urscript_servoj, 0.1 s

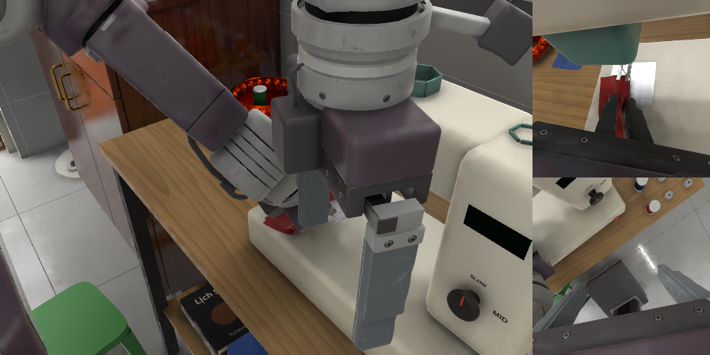R joints 20 10 110 0 60 2, 359 -298 273, 0 0 -100, -38 -93 0, 110. L joints -48 65 70 123 -52 -100, 530 -71 96, 58 35 -74, 0 -90 -43, 14. Torso joints 650. Camera 180 -468 536, 45 66 -60, 81 -59 -4
servoj([0.3502, 0.1795, 1.9174, -0.0028, 1.0465, 0.0381]) # right
rq_move(0) # right
servoj([-0.8301, 1.1389, 1.2298, 2.1387, -0.9029, -1.7515]) # left
rq_move(223) # left
set_torso([0.650])

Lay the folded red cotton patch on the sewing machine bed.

servoj([0.3506, 0.1777, 1.9194, -0.0026, 1.0459, 0.0377]) # right
servoj([-0.8501, 1.0623, 1.3030, 2.1507, -0.8953, -1.7300]) # left
rq_move(195) # left
